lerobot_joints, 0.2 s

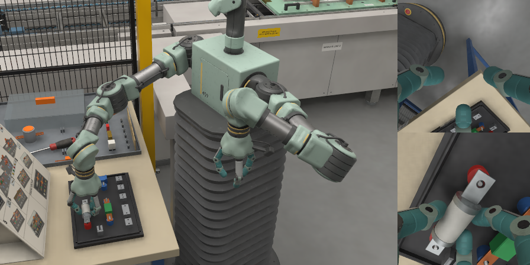R joints 78 0 -87 50 -134 101 38, 605 9 908, 2 -1 -100, -95 32 -2, 25, tips 0 -28 147, 12 10 145, -16 10 144. L joints 96 78 -63 131 -127 148 58, 300 371 1159, 0 0 -100, 50 87 0, 47, tips 0 32 146, 27 -16 146, -27 -16 147. Torso joints 429. Base. Camera 1025 1187 2027, -49 -67 -56, -82 57 3
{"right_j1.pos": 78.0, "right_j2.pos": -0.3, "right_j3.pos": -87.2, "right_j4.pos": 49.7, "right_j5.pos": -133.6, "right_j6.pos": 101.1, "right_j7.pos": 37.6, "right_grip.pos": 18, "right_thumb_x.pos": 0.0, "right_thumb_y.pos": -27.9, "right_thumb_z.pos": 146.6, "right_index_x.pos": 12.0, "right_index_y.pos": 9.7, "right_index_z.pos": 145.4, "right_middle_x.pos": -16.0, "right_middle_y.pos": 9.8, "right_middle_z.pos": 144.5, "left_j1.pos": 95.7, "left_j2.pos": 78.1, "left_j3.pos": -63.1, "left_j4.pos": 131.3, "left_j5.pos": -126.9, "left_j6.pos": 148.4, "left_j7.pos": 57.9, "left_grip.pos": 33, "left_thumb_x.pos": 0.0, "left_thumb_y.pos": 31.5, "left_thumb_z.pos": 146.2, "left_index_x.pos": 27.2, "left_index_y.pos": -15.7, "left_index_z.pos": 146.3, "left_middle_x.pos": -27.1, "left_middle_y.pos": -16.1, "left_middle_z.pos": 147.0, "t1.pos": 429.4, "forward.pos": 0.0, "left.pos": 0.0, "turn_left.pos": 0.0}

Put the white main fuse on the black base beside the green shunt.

{"right_j1.pos": 77.2, "right_j2.pos": -0.7, "right_j3.pos": -87.2, "right_j4.pos": 48.9, "right_j5.pos": -133.8, "right_j6.pos": 100.3, "right_j7.pos": 37.6, "right_grip.pos": 7, "right_thumb_x.pos": 0.0, "right_thumb_y.pos": -16.9, "right_thumb_z.pos": 142.6, "right_index_x.pos": 8.8, "right_index_y.pos": 0.1, "right_index_z.pos": 142.1, "right_middle_x.pos": -16.5, "right_middle_y.pos": 5.9, "right_middle_z.pos": 144.0, "left_j1.pos": 95.7, "left_j2.pos": 78.1, "left_j3.pos": -63.1, "left_j4.pos": 131.3, "left_j5.pos": -126.9, "left_j6.pos": 148.4, "left_j7.pos": 58.0, "left_grip.pos": 33, "left_thumb_x.pos": 0.0, "left_thumb_y.pos": 31.6, "left_thumb_z.pos": 146.2, "left_index_x.pos": 27.8, "left_index_y.pos": -16.1, "left_index_z.pos": 147.0, "left_middle_x.pos": -27.4, "left_middle_y.pos": -16.2, "left_middle_z.pos": 147.1, "t1.pos": 429.4, "forward.pos": 0.1, "left.pos": 0.1, "turn_left.pos": 0.0}
